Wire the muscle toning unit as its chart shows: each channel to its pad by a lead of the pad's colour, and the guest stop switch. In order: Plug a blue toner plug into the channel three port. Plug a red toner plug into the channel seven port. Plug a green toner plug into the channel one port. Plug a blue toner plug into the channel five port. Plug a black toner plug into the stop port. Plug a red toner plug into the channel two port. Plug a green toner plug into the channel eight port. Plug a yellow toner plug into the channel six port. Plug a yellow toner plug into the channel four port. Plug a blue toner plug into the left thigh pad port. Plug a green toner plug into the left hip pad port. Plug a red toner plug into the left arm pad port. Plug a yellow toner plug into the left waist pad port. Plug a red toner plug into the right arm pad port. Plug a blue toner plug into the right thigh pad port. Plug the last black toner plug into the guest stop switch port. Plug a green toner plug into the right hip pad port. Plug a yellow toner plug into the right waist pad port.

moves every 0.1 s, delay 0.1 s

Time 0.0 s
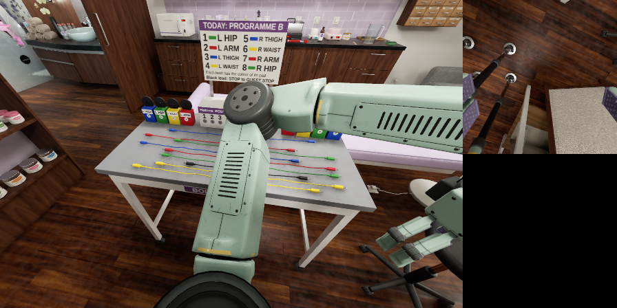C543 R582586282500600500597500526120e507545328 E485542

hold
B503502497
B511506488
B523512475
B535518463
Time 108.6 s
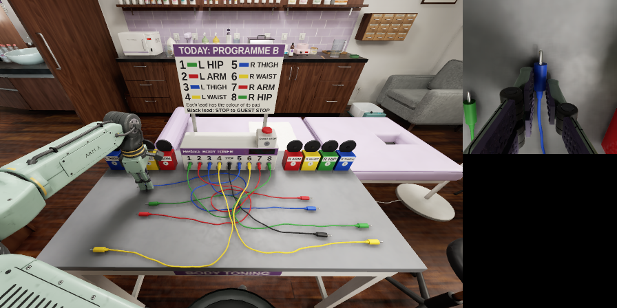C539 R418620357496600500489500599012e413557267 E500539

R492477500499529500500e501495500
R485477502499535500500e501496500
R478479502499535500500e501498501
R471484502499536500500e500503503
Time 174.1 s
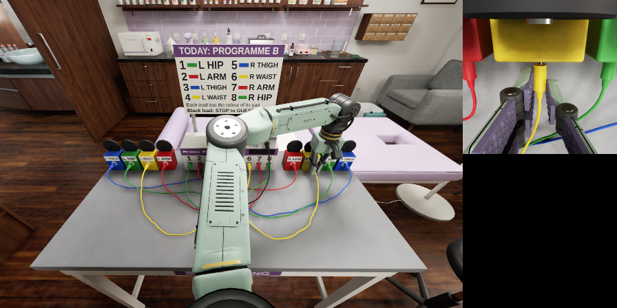C539 R577616372500600502600500500012e494560334 E500539

R501500512
hold
hold
R500500502
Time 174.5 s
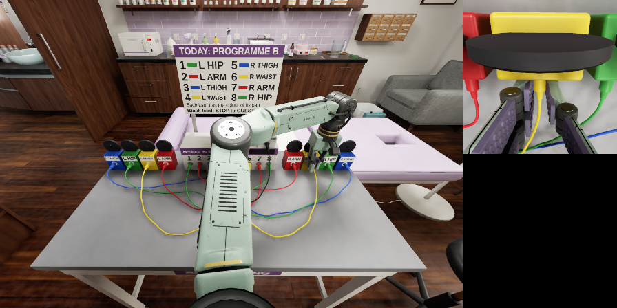C539 R577616375499600501600501500012e496561335 E500539

R500500498
hold
hold
R500500498500500500514
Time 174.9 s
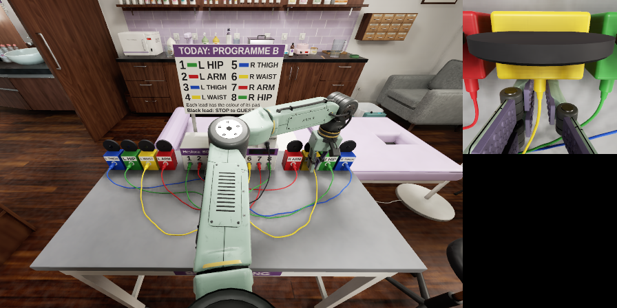C539 R577616374500600503600500500012e495561334 E500539

R500500498500500500506
hold
R500500500
R500499500
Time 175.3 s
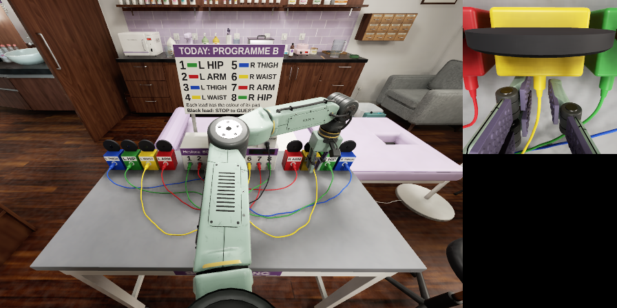C539 R577616374500600503600500500018e495561335 E500539

R500492496
R501484491e499488497
R503476484
R505471477500500500540
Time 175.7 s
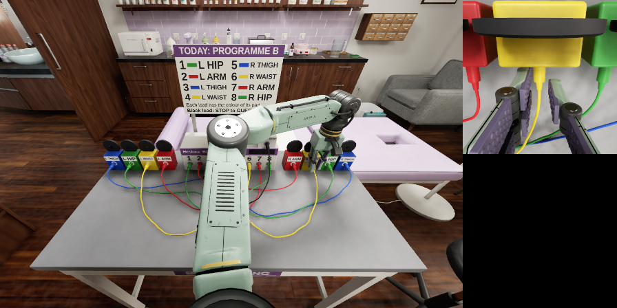C539 R577613372500600503600500500018e494559334 E500539

R507468468500500500540
R510466462500500500540e502478492
R512467459500500501540e506477491
R514469458500500501540e508480492
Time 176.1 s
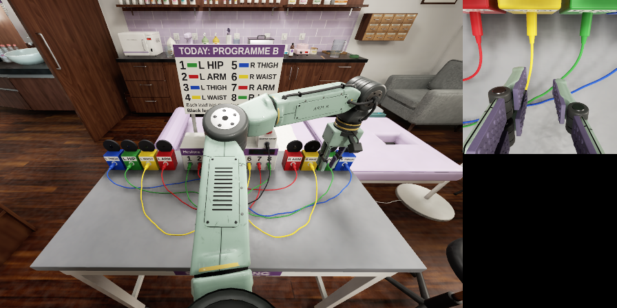C539 R580598358500600504600500500036e495548330 E500539

R513474462499500500540e508484493
R511478467499500500540e508493497
R508483474499500500540e509503501
R506488481500500500540e507503501
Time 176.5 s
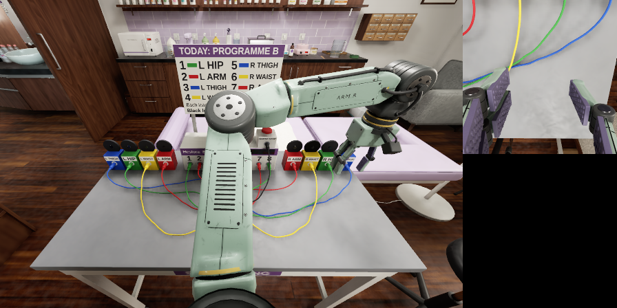C539 R586587342500600504600500500071e498545329 E500539

R503495491500500500540
R502498496500500500536
hold
R500500500
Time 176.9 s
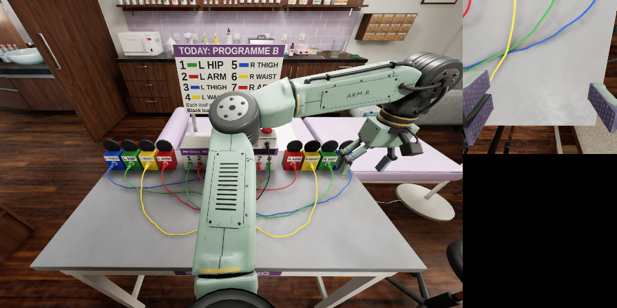C539 R587585339500600504600500500107e499545329 E500539

hold
hold
hold
hold
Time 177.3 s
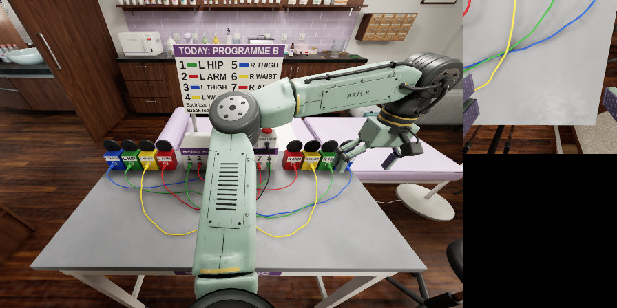C539 R587585339500600504600500500120e499545329 E500539

hold
hold
hold
hold
